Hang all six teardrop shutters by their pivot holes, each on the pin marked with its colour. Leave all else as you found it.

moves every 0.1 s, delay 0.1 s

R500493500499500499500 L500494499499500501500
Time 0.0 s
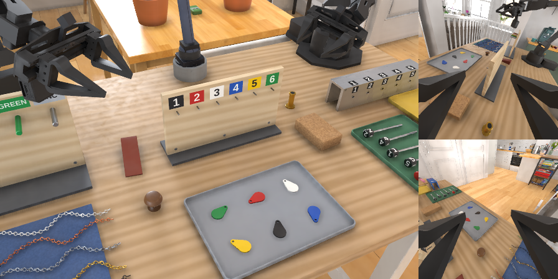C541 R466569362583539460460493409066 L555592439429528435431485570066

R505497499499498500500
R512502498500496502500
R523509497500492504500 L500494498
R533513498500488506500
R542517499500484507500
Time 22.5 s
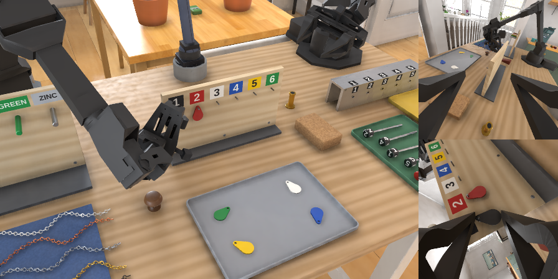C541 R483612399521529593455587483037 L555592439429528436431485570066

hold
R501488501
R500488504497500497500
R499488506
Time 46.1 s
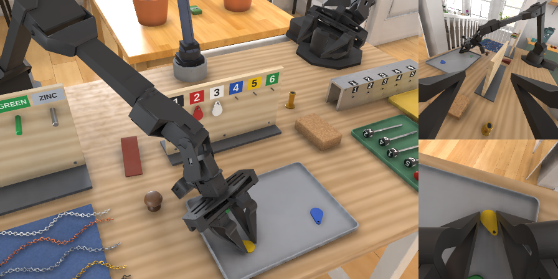C541 R515637341543581459430501428023 L555592439429528436431485570066

hold
R503482501498500497500
R506468506496501493500
R508457514495501489500
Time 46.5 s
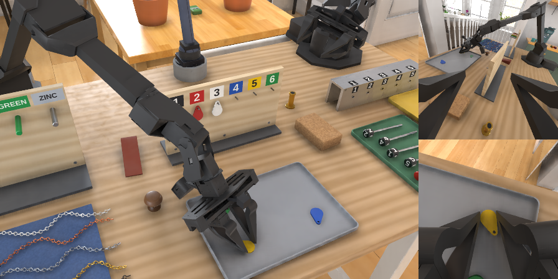C541 R515637341543581459430500428023 L555592439429528436431485570066

R512448523494501485500
R516445533495499481500
R518450541497498477500
R517460543501496475500
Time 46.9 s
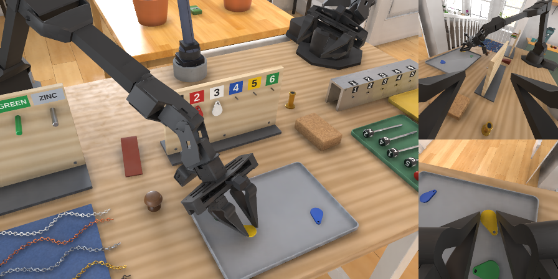C541 R517630347549575456428506431023 L555592439429528436431485570066

R517469540505495474500
R515482534508493476500
R513492527511493478500
R514493523513492479500
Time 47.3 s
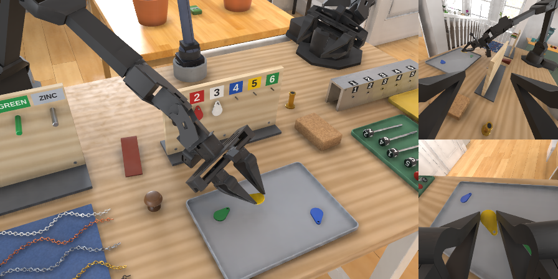C541 R521626360567564462434527430023 L555592439429528436431485570066

R516490520515492479500
R517488516514490480500
R518486516513488481500
R518483517514487482500
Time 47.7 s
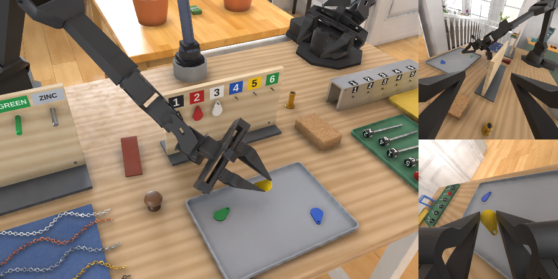C541 R526625367582552477448552433023 L555592439429528436431485570066

R518481517516486484500
R517478518516484486500
R516477518515483487500
R513476519515481490500
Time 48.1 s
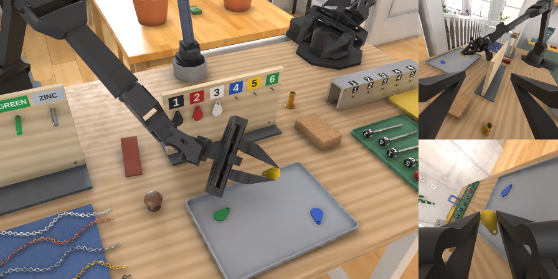C541 R530623373592540497467572439023 L555592439429528436431485570066

R511477520515481492500
R508478521515480495500
R506479523514479498500
R503480524513479501500
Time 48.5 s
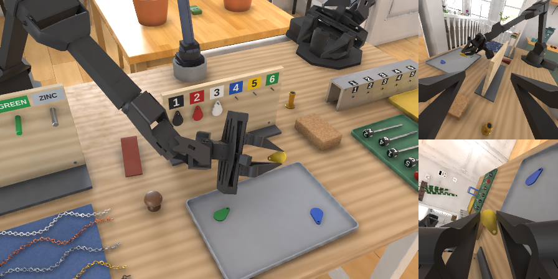C541 R533619380592531522484585449023 L555592439429528436431485570066

R502481525512479503500
R501483526512479505500
R500485527511479507500
R499486528511479509500
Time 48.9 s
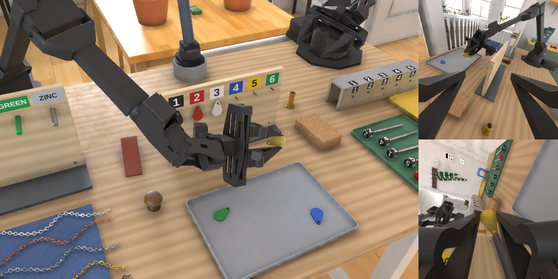C541 R534615388583529547490592462023 L555592439429528436431485570066

R499486530511480510500
R499485533511480510500
R500484535511480510500
R500481537512480509500
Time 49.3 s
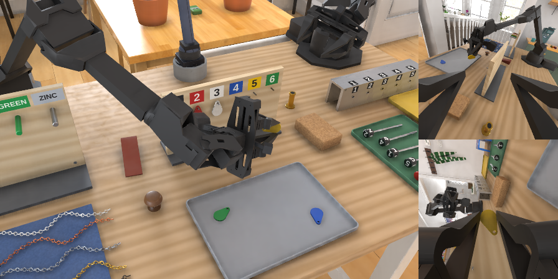C541 R533614397567530568484595473023 L555592439429528436431485570066

R500479539513481508500
R500478537513482505500
R500478534512484503500
R500480527510487500500
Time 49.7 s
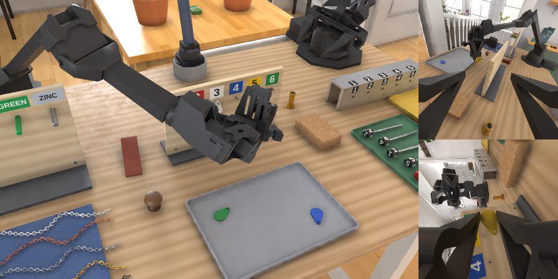C541 R533611407551527582478596482023 L555592439429528436431485570066

R499482520509491499500
R500484513506494498500
R500486508504496498500
hold
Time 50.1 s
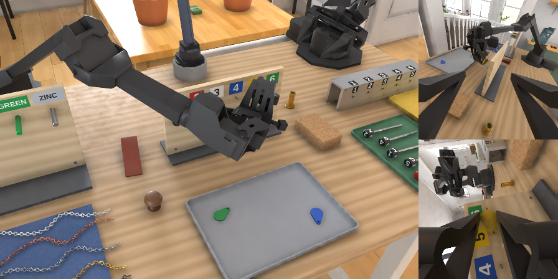C541 R532608416537518591477597490023 L555592439429528436431485570066

hold
hold
hold
R501487503
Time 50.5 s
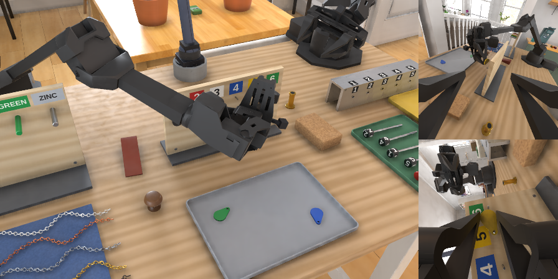C541 R532608417536517592477597491023 L555592439429528436431485570066

R500484505500500497500
R499480507500501496500
R499478507
R501473505499501494500
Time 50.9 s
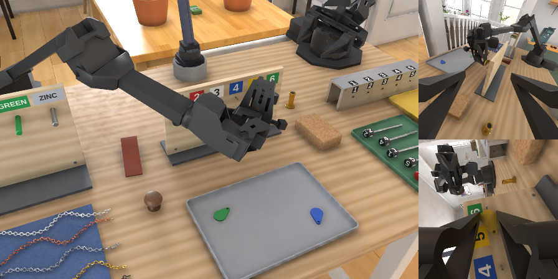C541 R532608417535517592476597492023 L555592439429528436431485570066

hold
hold
R501476501
hold
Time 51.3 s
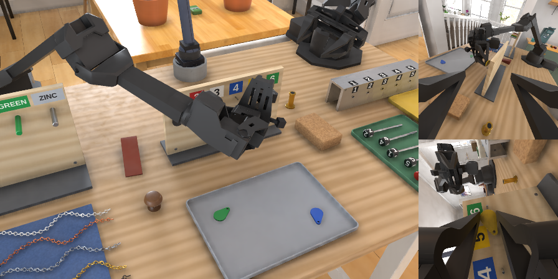C541 R531608419536516592477597492023 L555592439429528436431485570066

hold
hold
R501475502
R500475503
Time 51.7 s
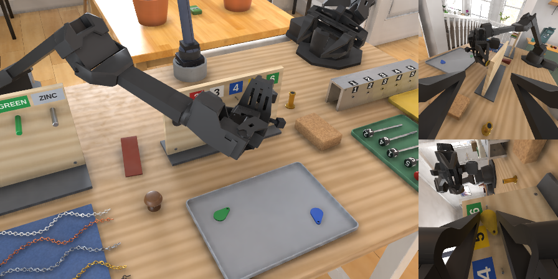C541 R531609419536516592477597492023 L555592439429528436431485570066

R500474505
hold
hold
hold
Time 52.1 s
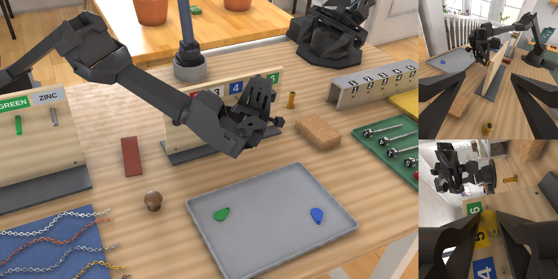C541 R531608419536516592477597492023 L555592439429528436431485570066

hold
R500476504
R499476506499501495500
R498476508
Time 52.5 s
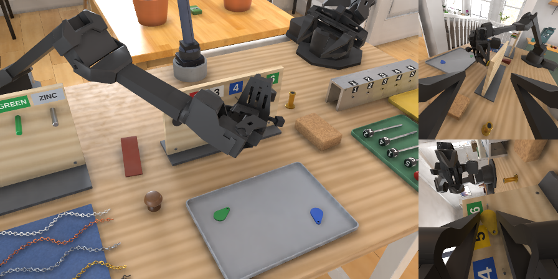C541 R531608419536516592477597492023 L555592439429528436431485570066

R499476507
hold
R501477503
hold
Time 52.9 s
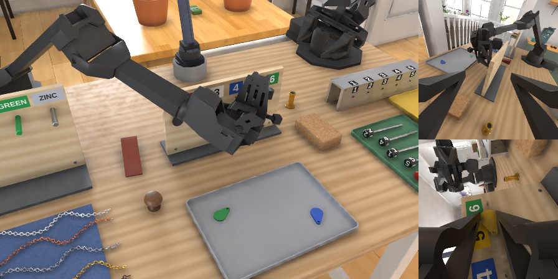C541 R530608421537516592477597492023 L555592439429528436431485570066

R501487500500500497500
hold
hold
hold
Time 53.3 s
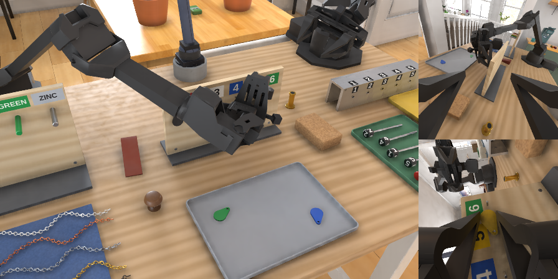C541 R530608421537516592477597492023 L555592439429528436431485570066

R501487499500500497521
hold
hold
hold
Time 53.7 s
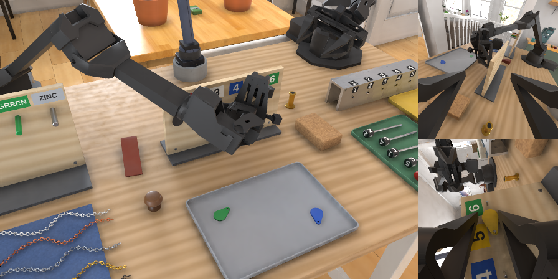C541 R530608421537516592477597492034 L555592439429528436431485570066

hold
R501488497498500496500
R501490493497500495500
R501490488494499494500
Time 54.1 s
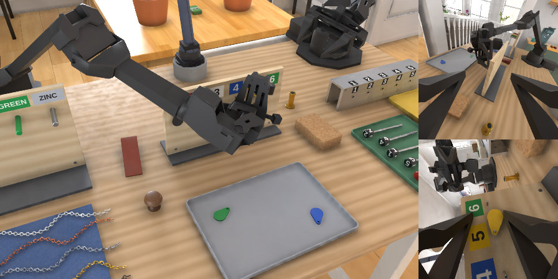C541 R530608421537516592477597492044 L555592439429528436431485570066

R501489482491499492500
R499486476487498489500
R496483472483497485500
R493484469480496484500
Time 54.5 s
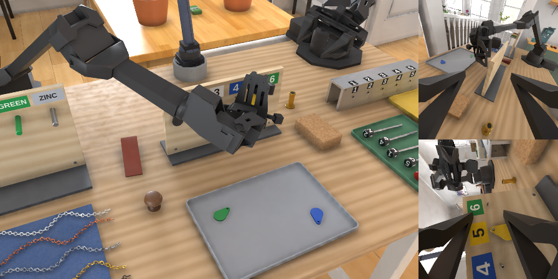C541 R530608417537521591483597484044 L555592439429528436431485570066

R490487467478495483495
R488490466478495483500
R485492466478494484500
R484491466478494484496
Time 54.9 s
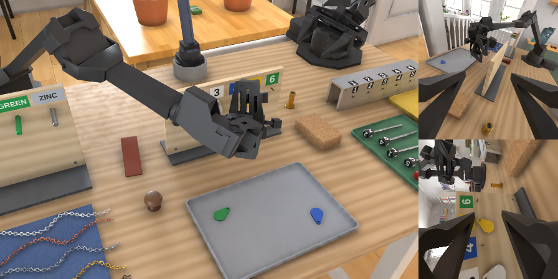C541 R527611408536535587498593464039 L555592439429528436431485570066

R482492466478494485500
R481492467478494485500
R481492466478494485500
R482492464477494485500
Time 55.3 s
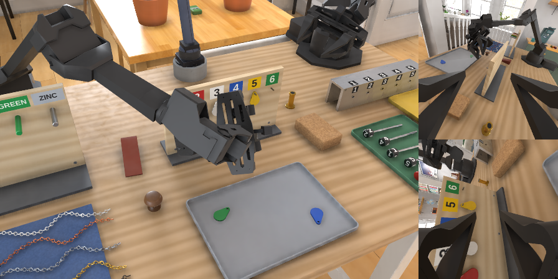C541 R521615398535548580514582445035 L555592439429528436431485570066

R482492461477494486500
R483493459478494486500
R483493457478494486500
R484492457478494485500
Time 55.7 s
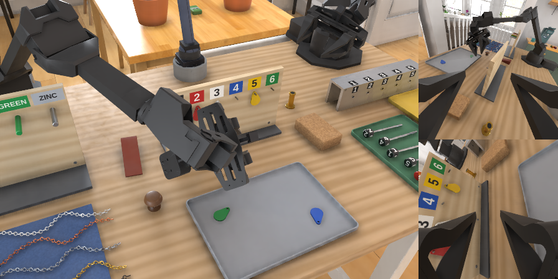C541 R515619387536561571529565430035 L555592439429528436431485570066

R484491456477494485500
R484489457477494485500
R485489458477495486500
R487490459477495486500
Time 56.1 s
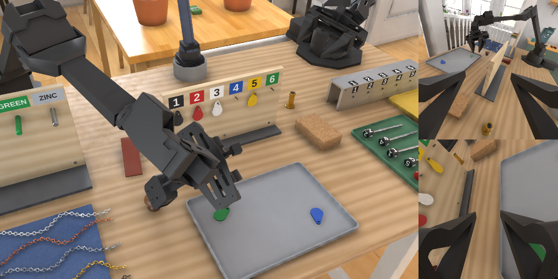C541 R509623374540570559543543421035 L555592439429528436431485570066

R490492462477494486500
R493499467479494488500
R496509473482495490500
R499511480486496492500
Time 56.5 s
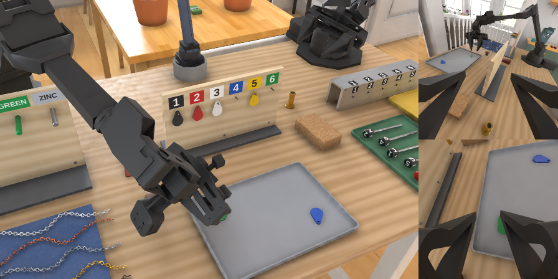C541 R504626362545577546553519417035 L555592439429528436431485570066

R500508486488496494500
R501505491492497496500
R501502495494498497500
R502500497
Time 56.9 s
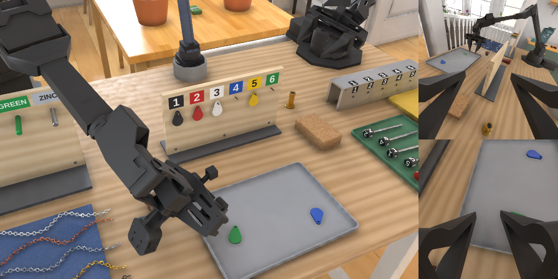C541 R503631357548579538558505419035 L555592439429528436431485570066

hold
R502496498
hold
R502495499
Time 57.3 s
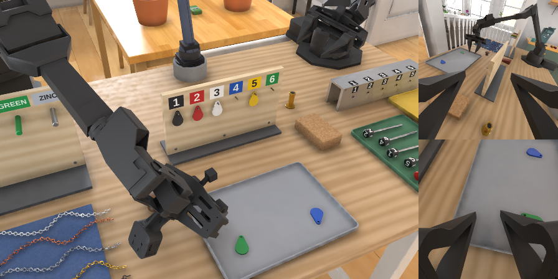C541 R504632357548580537559502419035 L555592439429528436431485570066

R506487497499503496500
R511477495499506492500
R518470491500511488500
R525465486500515485500
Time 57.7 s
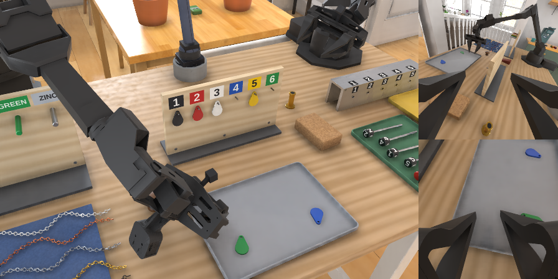C541 R504632357550579536557502418035 L555592439429528436431485570066

R530461483500519482500
R533461481500520481500
R534461481499521481500
R534461481499521482500
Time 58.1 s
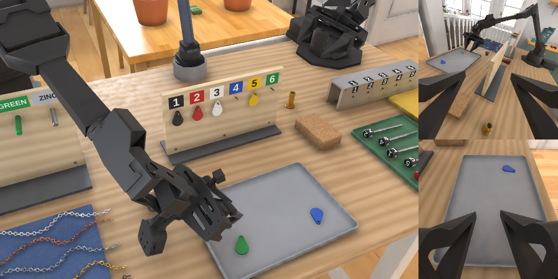C541 R512628353566570528542498409035 L555592439429528436431485570066

R533460481498522483500
R532460481498522484500
R529459480498523485500
R527459480498523485500
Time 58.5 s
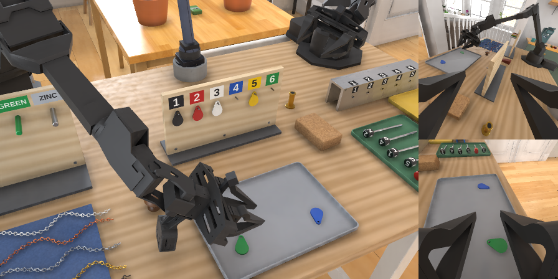C541 R521624347580559511519494402035 L555592439429528436431485570066

R525459481498524486500
R522461482498525488500
R519469484498525490500
R517480486500525493500
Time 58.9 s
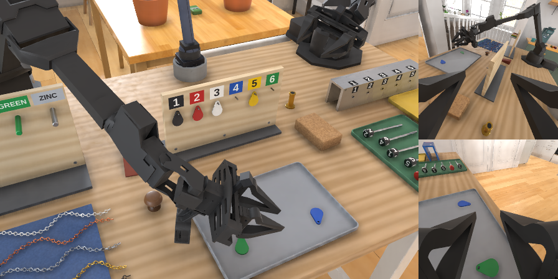C541 R529620341586550490492493401035 L555592439429528436431485570066

R514482487500525494500
R511481487500525494500
R507482487500525495500
R504483488500526496500
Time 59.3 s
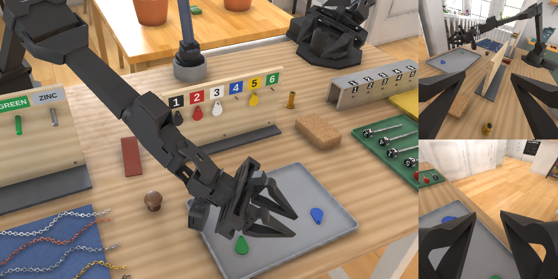C541 R533618337583546467465495406035 L555592439429528436431485570066

R500486489501526497500
R497488491502526498500
R494492494503525500500
R490496496504525500500
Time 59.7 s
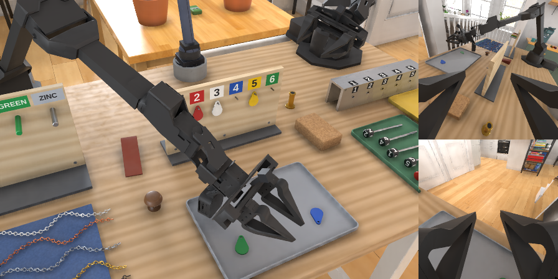C541 R532617334571545446441496419035 L555592439429528436431485570066

R488499499506525501500
R486501501506525501500
R484502503507524502500
R483504505508523502500
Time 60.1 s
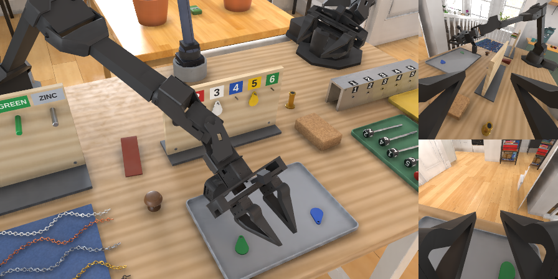C541 R528620333552551432421499438035 L555592439429528436431485570066

R482504507510523502500
R480505509511522502500
R480505510512521502500
R481506510513520502500
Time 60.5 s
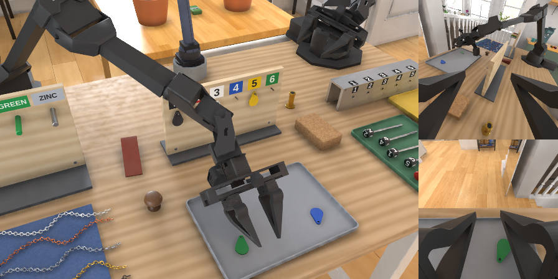C541 R522624335534559427409500458035 L555592439429528436431485570066

R484505508513518501500
R487503506511515500500
R491499503508511499500
R495496501505507499500
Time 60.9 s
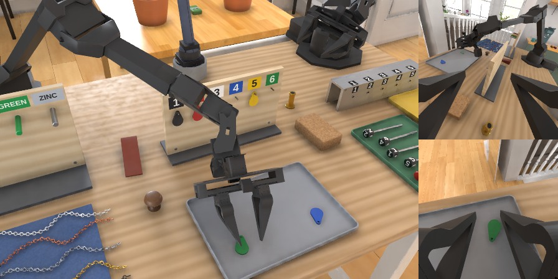C541 R515629339515572432402501480035 L555592439429528436431485570066

hold
hold
R502491497500501498500
hold
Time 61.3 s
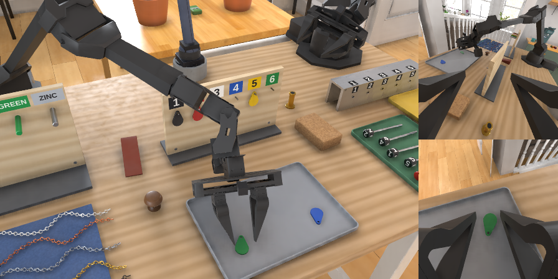C541 R513631340510575435401501486035 L555592439429528436431485570066

hold
R502494498499500499500
R502500500
R502504501
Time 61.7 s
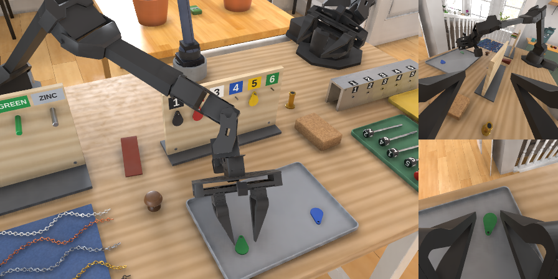C541 R513631340510576436401502486035 L555592439429528436431485570066

R502506500
R502506500
R501503500
R501500500
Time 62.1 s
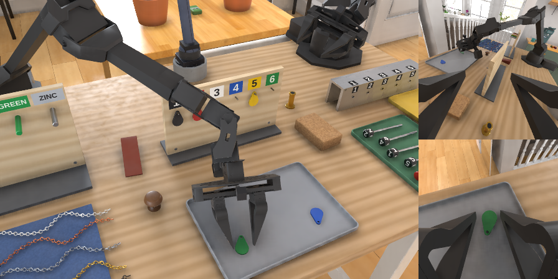C541 R513634340510576436401502487035 L555592439429528436431485570066

hold
R502496499
hold
R502495499499499499495
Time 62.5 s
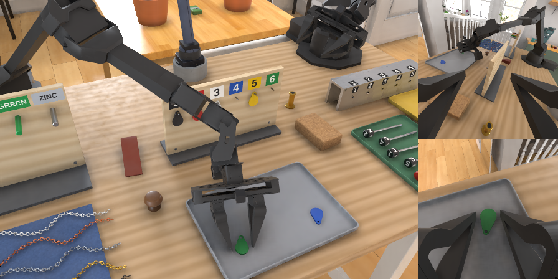C541 R512636340510576435401501486035 L555592439429528436431485570066

hold
R502495500499500499495
hold
R502495500499500499495
